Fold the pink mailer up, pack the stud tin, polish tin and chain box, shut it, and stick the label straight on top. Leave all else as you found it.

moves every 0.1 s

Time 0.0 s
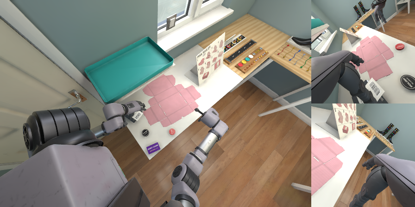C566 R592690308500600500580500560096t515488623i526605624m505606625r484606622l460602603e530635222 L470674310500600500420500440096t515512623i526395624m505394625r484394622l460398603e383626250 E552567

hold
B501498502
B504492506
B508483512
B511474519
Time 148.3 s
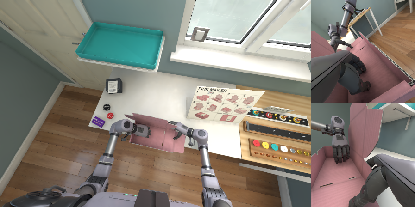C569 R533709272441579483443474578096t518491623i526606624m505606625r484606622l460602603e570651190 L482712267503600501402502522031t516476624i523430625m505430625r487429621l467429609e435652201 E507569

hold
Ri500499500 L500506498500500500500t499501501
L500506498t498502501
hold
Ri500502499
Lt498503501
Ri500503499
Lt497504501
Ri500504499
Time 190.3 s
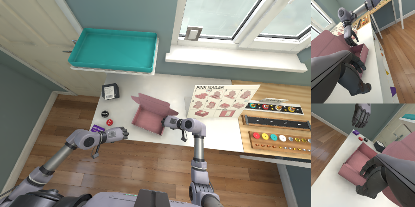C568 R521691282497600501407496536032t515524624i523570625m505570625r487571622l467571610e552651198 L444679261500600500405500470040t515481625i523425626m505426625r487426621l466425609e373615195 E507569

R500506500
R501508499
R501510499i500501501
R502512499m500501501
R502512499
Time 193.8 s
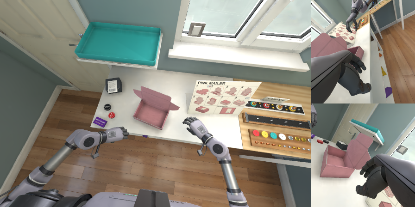C569 R551679277473590533456458579032t515524624i523571625m505570625r487571622l467571610e587640165 L444683258500600500404500470040t515481625i523425626m505426625r487426621l466425609e373618192 E507569

hold
hold
L495502511m500499500r500499500l500499500
L489505523500499500500t500504500i500496500m500496500r500496500l499496500
L483508536500498500500t500507500i501493500m500493500r499492500l498493500
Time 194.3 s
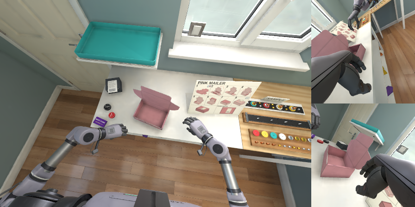C569 R551679277473590533456458579032t515524624i523571625m505570625r487571622l467571610e587640165 L441684265500600500405500469044t515482625i523423626m505423625r487423621l466423609e374620195 E507569

L479510542500498500500t500510500i501490500m500490500r499490500l498492500
L474511545500498500500t500511500i501489500m500489500r499489500l498491500
L471510543500498500500t500512500i501489500m500489500r499489500l498492500
L467510541501497501500
L466510539501497501500
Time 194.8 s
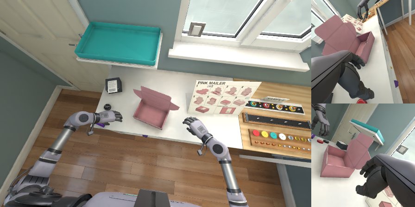C569 R551679277473590533456458579032t515524624i523571625m505570625r487571622l467571610e587640165 L426690288500600500406500465074t515498625i525408626m505409625r485408621l463410609e378627207 E507569

L466510538r500499500l499498499
L466509538500498501500
L471507532500498501500
L478505523
L489503511501499501500
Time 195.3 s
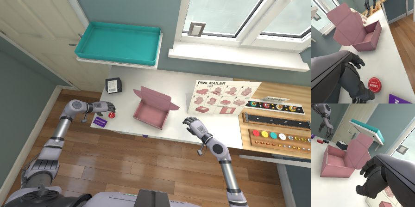C569 R551679277473590533456458579032t515524624i523571625m505570625r487571622l467571610e587640165 L411694304501600500407500463076t515499625i525408626m505408625r485407621l463408608e382631221 E507569

hold
hold
L500500500500500500500
hold
hold
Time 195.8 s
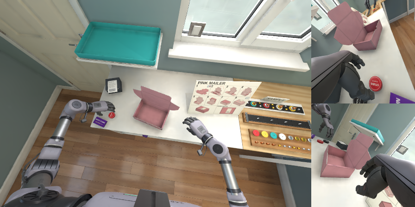C569 R551679277473590533456458579032t515524624i523571625m505570625r487571622l467571610e587640165 L411694305500600500407500462076t515499625i525408626m505408625r485407621l463408608e382631222 E507569

L501518499
L502534499
L503535499
L501527500
L499524500
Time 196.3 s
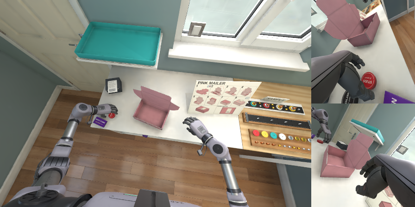C569 R551679277473590533456458579032t515524624i523571625m505570625r487571622l467571610e587640165 L411709304501600500407500462076t515499625i525408626m505408625r485407621l463408608e390636224 E507569

L500521500
L500512500
L500504500
hold
hold
Lm500502500r500502500l501506502
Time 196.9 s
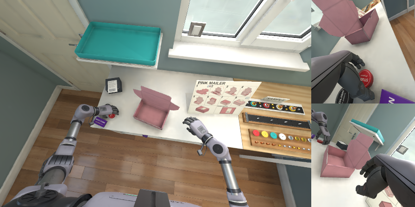C569 R551679277473590533456458579032t515524624i523571625m505570625r487571622l467571610e587640165 L411713304500600500407500462076t515499625i525408626m505408625r485407621l463408608e393638225 E507569

Lt500496500i500504500m500505500r501506500l502510502
Lt500493500i499507500m500508500r501509500l503512501
Lt500490500i499510500m500510500r501510500l502511500
Lt500490500i499510500m500511500r501510500l502508499
Lt500490500i499511500m500511500r501511500l501503500
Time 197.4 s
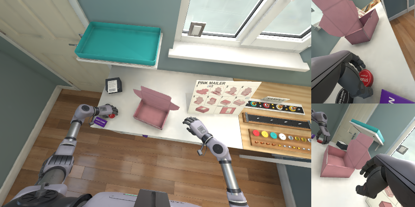C569 R551679277473590533456458579032t515524624i523571625m505570625r487571622l467571610e587640165 L411713304500600500407500462056t515489625i524418626m505419625r486419622l466424609e393638225 E507569

Lt500491500i499510500m500505500r500505500l501502500
Lt500497500i500505500r500505500
Lt500499499m500502499r500504500l501503500
Lt500492499i500504499m500504499r500505500l501503500
Lt501484497i499507498m500505498
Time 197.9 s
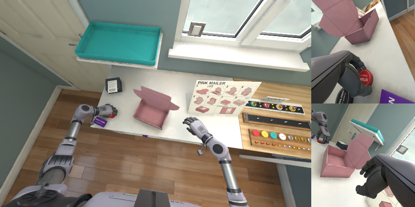C569 R551679277473590533456458579032t515524624i523571625m505570625r487571622l467571610e587640165 L411713304500600500407500462046t515486624i523425626m505424625r487429622l467428609e393638225 E507569

Lt501482497i499508498m500505499
Lt501482497i499510498m500508499r500501500l500502500
Lr500502500l501503500
hold
Lt502483497
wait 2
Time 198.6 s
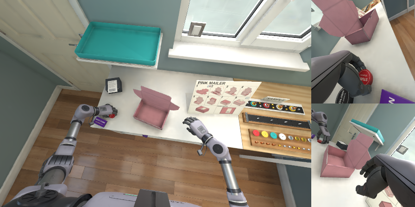C569 R551679277473590533456458579032t515524624i523571625m505570625r487571622l467571610e587640165 L411713304500600500407500462044t515484624i523426625m505424626r487432621l467432609e393638225 E507569

hold
hold
L500490500
L500479500
L499468500
L502461500
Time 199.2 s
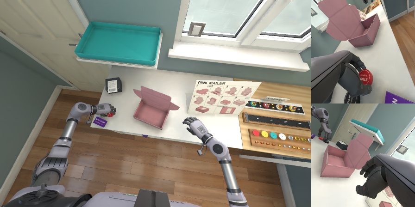C569 R551679277473590533456458579032t515524624i523571625m505570625r487571622l467571610e587640165 L411703304500600500407500462044t515484624i523426625m505424626r487432621l467432609e388635223 E507569

L514463501
L528469501
L541480501
L548488502
L551491502
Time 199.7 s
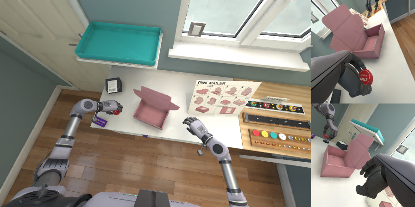C569 R551679277473590533456458579032t515524624i523571625m505570625r487571622l467571610e587640165 L431690305500600500407500462044t515484624i523426625m505424626r487432621l467432609e389636222 E507569

L552492503500499500500
L551494503500497500500
L551496503500496499500
L550498504500495499500
L551499505500493500500
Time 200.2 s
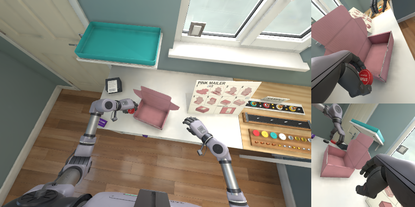C569 R551679277474590533456458579032t515524624i523571625m505570625r487571622l467571610e587640165 L459688307500600500410500456044t515484624i523426625m505424626r487432621l467432609e409647224 E507569

L552500505500492500500
L549503505500493499500
L534516503500495499500
L518529501500497500500
L507537500
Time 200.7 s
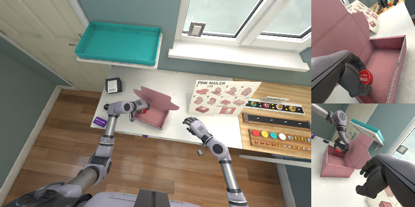C569 R551679277474590533456458579032t515524624i523571625m505570625r487571622l467571610e587640165 L478697308500600499415499447044t515484624i523426625m505424626r487432621l467432609e431653223 E507569

L502538500m500509497
L500532500
L499525500
L499517500
L500512500
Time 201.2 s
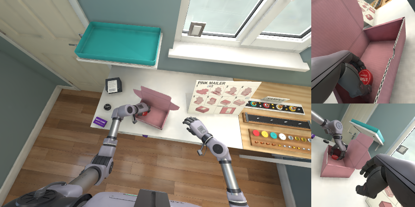C569 R551679277473590533456458579032t515524624i523571625m505570625r487571622l467571610e587640165 L478711308500600499415500447044t515484624i523426625m505424625r487432621l467432609e433653223 E507569

L500506500
hold
hold
Lt502487498i499507499m500506498
Lt500496500i500502500m500502500
Lt500501500i500499500m500499500
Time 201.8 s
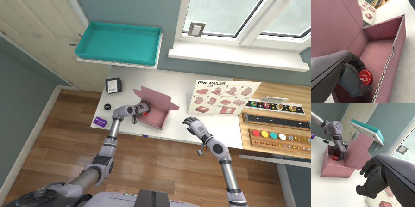C569 R551679277473590533456458579032t515524624i523571625m505570625r487571622l467571610e587640165 L478712308500600500415500447046t515485624i523426625m505424626r487432621l467432609e434653223 E507569

Lr500499500l500499500
Li500499500m500499500r500498500l500498500
Lt500501500i500499500m500499500
Lt500503500i500497500m500497500r500496500l499496500
Lt500506500i501493500m500494500r499491500l498492500
Lt500505500i501492500m500494500r499488500l498490500
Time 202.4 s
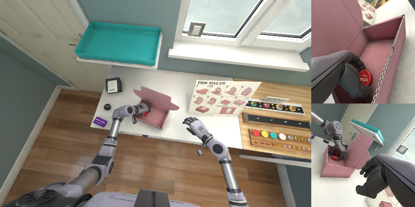C569 R551679277473590533456458579032t515524624i523571625m505570625r487571622l467571610e587640165 L478712308500600500415500447054t515489624i523421625m505420626r487427622l466427610e433653223 E507569

Lt500502500r499489500l498491500
hold
Ll499495500
hold
hold
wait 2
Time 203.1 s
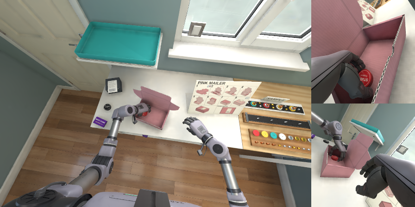C569 R551679277473590533456458579032t515524624i523571625m505570625r487571622l467571610e587640165 L478712308500600500415500447060t515491624i524416625m505416626r486416622l464415610e433653223 E507569

L500489500
L500478500
L500467500
L499460500
L496457501
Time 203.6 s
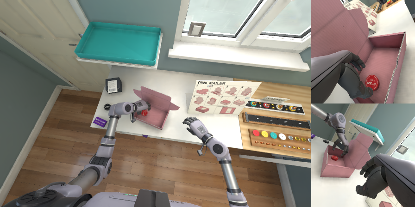C569 R551679277473590533456458579032t515524624i523571625m505570625r487571622l467571610e587640165 L478696308500600500415500447060t515491624i524416625m505416626r486416622l464415610e432653223 E507569

L490460501500501500500
L473473502500505500500
L455489504500508500500
L447499505499508500500
L445503506499508500500
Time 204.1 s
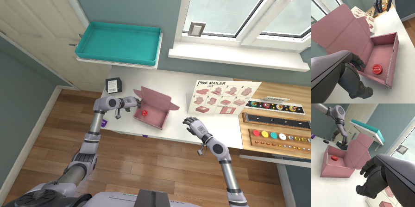C569 R551679277473590533456458579032t515524624i523571625m505570625r487571622l467571610e587640165 L458687310500600500410500457060t515491624i524416625m505416626r486416622l464415610e414648227 E507569

L446505507500506500500
L447505508500504500500
L447506510500503500500
L447506511
L448507511
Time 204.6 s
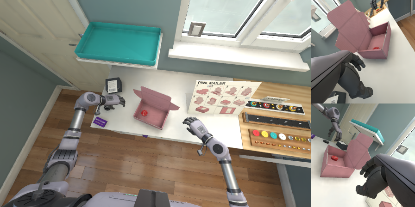C569 R551679277473590533456458579032t515524624i523571625m505570625r487571622l467571610e587640165 L428690315501600500407501463060t515491624i524416625m505416626r486416622l464415610e396638231 E507569

L448508511
L447507512
L449506512
L457506510
L469505506
